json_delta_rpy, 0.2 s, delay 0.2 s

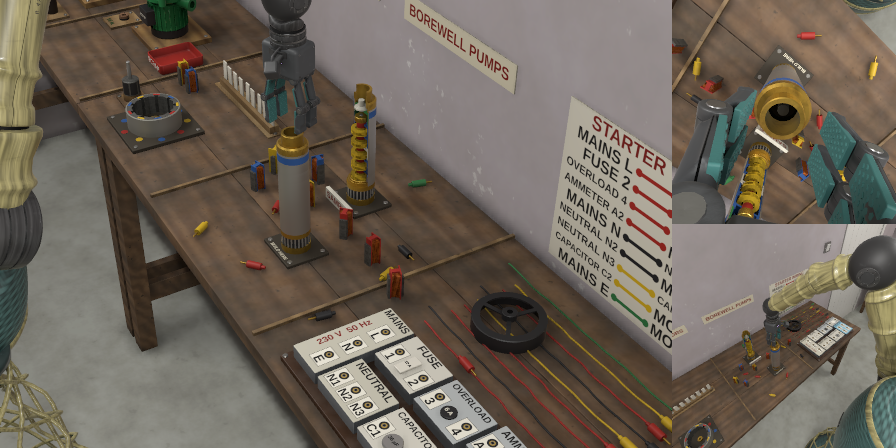R 674 -194 304, 0 -1 -100, -14 99 -1, 56. Base. Camera -387 -1409 1248, 56 58 -59, 72 -70 -1

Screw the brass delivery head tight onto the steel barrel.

{"arm": {"position": {"x": 0.4, "y": 0.1, "z": 36.0}}}
